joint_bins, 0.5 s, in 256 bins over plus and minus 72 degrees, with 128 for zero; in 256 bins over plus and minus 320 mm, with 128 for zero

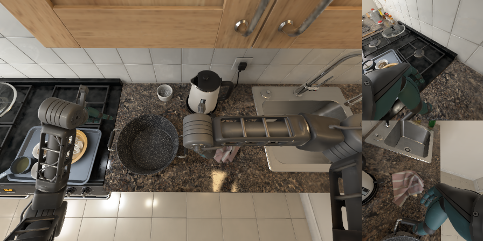R joints 80 29 -94 123 -100 99 23, 360 -42 1100, 18 40 -90, -24 -87 -43, 58, tips 15 10 124, 24 83 126, 6 83 125, -10 40 66. L joints 1 31 5 130 20 -111 94, 445 349 1099, 23 -41 -88, -25 -90 35, 57, tips 15 -11 124, 21 -83 125, 4 -84 125, -12 -84 122. Torso joints 677. Base. Head 5 67. Camera 218 5 1657, 39 3 -92, 9 -100 0

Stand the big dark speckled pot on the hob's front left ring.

128 128 128 128 128 128 128 154 128 128 128 128 128 128 128 128 128 128 128 128 128 128 128 128 128 128 128 152 128 128 128 128 128 128 128 128 128 128 128 128 128 130 100 146 128 128
